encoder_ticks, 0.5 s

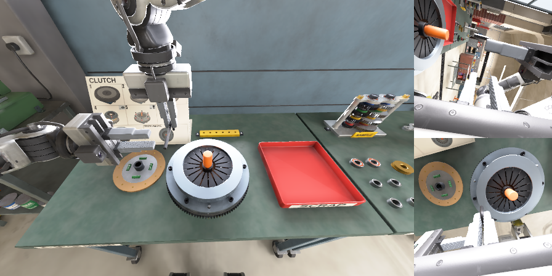R joints 134 -7 -117 81 -39 73 67, 382 87 284, 0 0 -100, 4 -100 0, 5. L joints 51 83 -69 126 -2 46 -15, 324 128 281, 4 -100 1, 1 1 100, 24. Torso joints 464. Base. Head 0 45. Camera 121 0 490, 71 0 -71, 0 -100 0
3568,1970,713,2972,1602,2877,2806,5,2634,2992,1268,3481,2024,2567,1875,24,464,0,0,2048,2049,2560

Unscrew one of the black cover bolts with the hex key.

3566,1969,712,2971,1600,2876,2804,0,2659,2937,1249,3499,1993,2502,1897,24,464,0,0,2048,2049,2560
